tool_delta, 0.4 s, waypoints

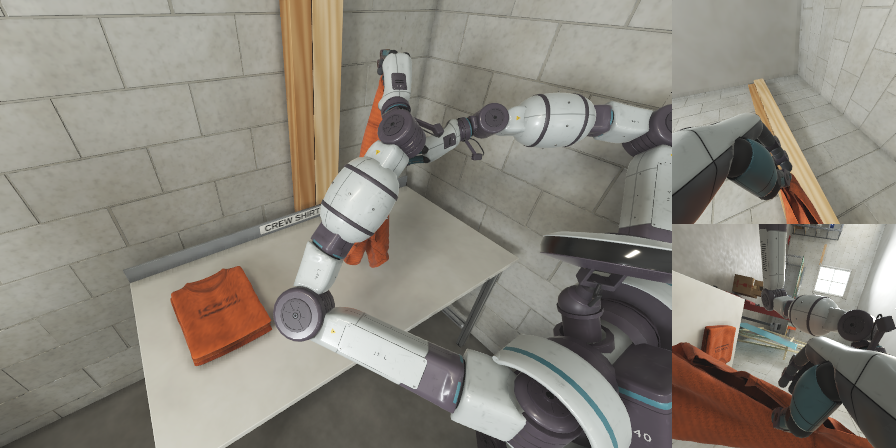R 197 390 854, -78 37 50, -53 0 -85, 34, tips 21 31 153, 30 86 155, 6 85 154. L 139 184 884, -12 20 97, 3 98 -20, 0, tips 22 -53 151, 29 -68 154, 6 -66 153. Base. Camera 1004, 1 61 79, 100 -2 0

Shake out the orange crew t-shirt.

R501504534500500500501t500500500i500499499m500500500 L500500500500500500500t503483493i500514494m501505498 B500500500
